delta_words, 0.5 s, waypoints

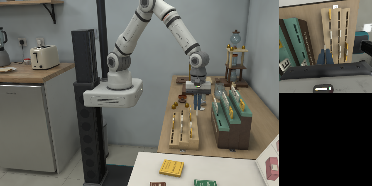R 259 430 1087, 0 100 0, -98 0 18, 5. Base. Camera 577, -1 31 95, 100 3 0

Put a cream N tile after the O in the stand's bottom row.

R right 94 up 8 away 10 tipaway 0 close 5 B500500500
